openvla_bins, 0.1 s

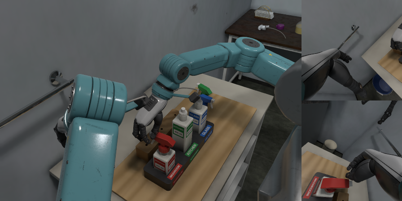R -3 111 766, 4 79 61, -82 37 -43, 7, tips 14 36 124, 21 57 126, 4 58 126. L -135 109 528, 4 79 62, 76 38 -53, 96, tips 15 12 123, 21 -106 124, 4 -106 125. Base. Camera 764, -4 -79 -62

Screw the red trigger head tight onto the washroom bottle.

134 126 128 127 113 117 73 129 124 128 128 133 128 128 133 128 128 128 128 128 128 128 255 128 128 128 128 128 128 128 128 128 128 128 128
